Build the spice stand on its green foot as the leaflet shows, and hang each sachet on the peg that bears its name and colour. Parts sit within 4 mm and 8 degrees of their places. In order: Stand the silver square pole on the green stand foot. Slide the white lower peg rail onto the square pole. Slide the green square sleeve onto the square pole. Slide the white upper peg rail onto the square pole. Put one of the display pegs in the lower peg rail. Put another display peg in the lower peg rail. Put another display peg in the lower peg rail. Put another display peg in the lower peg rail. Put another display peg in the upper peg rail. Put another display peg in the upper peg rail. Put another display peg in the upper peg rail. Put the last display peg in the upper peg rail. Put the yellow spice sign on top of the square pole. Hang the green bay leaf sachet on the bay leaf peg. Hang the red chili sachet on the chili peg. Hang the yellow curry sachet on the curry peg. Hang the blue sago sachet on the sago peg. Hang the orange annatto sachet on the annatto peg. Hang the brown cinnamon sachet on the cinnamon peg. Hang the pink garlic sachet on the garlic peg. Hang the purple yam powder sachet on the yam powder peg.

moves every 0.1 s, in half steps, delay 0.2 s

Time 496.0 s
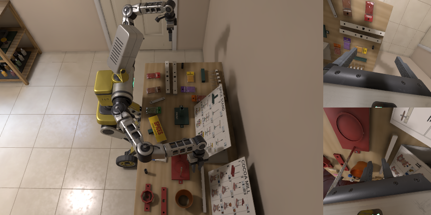C557 R538831346498591459596513524026e469772358 L504768574500600500498500600110e437733592

R529530410489526486500e532518524
R525530420490522487500
R520522444493516490500
R514514469496510493500
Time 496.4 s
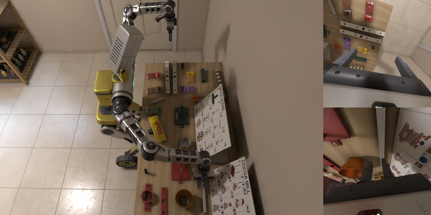C557 R544838325497588452600505502026e477776363 L504768574500600500498500600110e437733592

R510506487
R506502497500500497500
hold
hold
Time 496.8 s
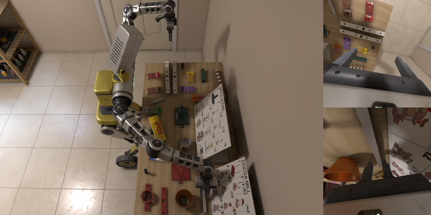C557 R546841318497587450600501495026e480778366 L504768574500600500498500600110e437733592

hold
hold
R500508500
R500518500
R500528500
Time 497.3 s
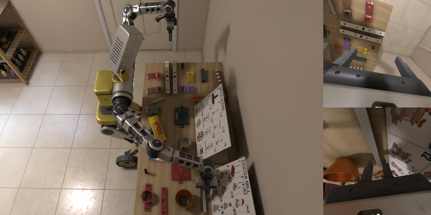C557 R547841318498587450600500496026e480779366 L504768574500600500498500600110e437733592

R500532500
R500528500
R500522500
hold
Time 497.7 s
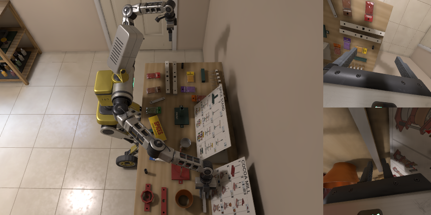C557 R547847318498587450600500496026e481781367 L504768574500600500498500600110e437733592

hold
R500500500499500501474
hold
hold
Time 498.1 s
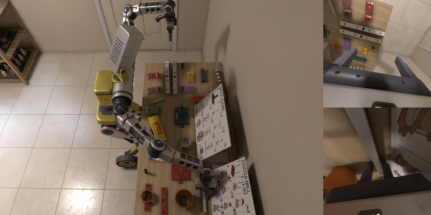C557 R547849318497587450600500496018e482783368 L504768574500600500498500600110e437733592

hold
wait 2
R501488501
R501472501
R500452506501500499500
